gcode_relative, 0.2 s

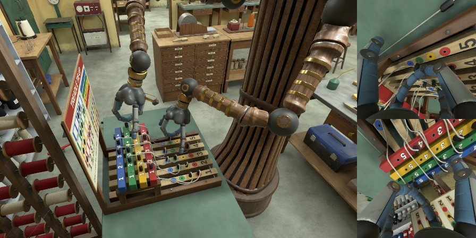R 780 -240 249, 36 -8 -93, 91 -19 37, 0, tips 0 -7 166, 115 0 178, -1 7 166, -115 0 177. L 600 -145 105, 37 -8 -93, -90 20 -38, 0, tips 0 7 164, 116 0 177, 1 -8 164, -116 0 177. Base. Camera 1078 470 853, -51 -58 -63, -75 66 -1

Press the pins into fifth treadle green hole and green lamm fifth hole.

G4 P0
